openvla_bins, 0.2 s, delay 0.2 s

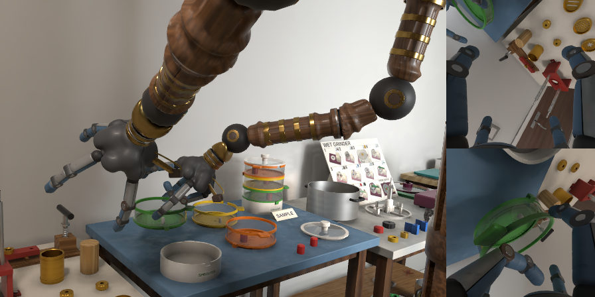R -171 160 1257, -74 66 11, -67 -73 -11, 56, tips 0 34 122, 83 -1 181, 0 110 179, -85 0 181. L -263 66 956, -57 52 64, 42 85 -32, 195, tips 0 110 179, 110 0 179, 0 -110 179, -110 0 179. Base. Camera 480, 5 -99 -16

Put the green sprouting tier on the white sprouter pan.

150 133 94 129 112 126 73 128 128 128 128 128 128 128 128 128 128 128 128 128 128 128 128 128 128 255 128 128 128 128 128 128 128 128 128 128 128 128 128 128 128
